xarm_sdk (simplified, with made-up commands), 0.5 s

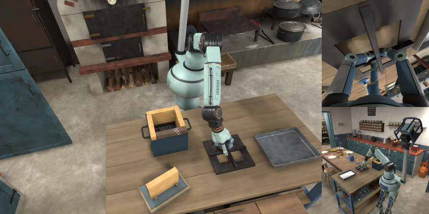R -55 -670 57, 30 -29 -91, 65 -64 41, 13, tips 0 -9 145, 16 6 147, -17 5 147. Base. Camera -434 -1235 1006, 7 72 -69, 98 -18 -8
arm.set_servo_cartesian([-54.9, -669.9, 57.5, 155.5, -0.2, 45.8])
arm.set_gripper_position(81)
arm.move_thumb(0.0, -9.3, 145.1)
arm.move_index(16.2, 5.5, 146.6)
arm.move_middle(-17.0, 5.1, 146.6)
base.move(0.0, 0.0, 0.0)

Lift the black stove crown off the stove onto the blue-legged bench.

arm.set_servo_cartesian([-56.3, -667.8, 31.8, 155.2, 0.0, 45.7])
arm.set_gripper_position(121)
arm.move_thumb(0.0, 14.4, 129.2)
arm.move_index(-17.7, -10.7, 120.6)
arm.move_middle(17.3, -9.5, 120.6)
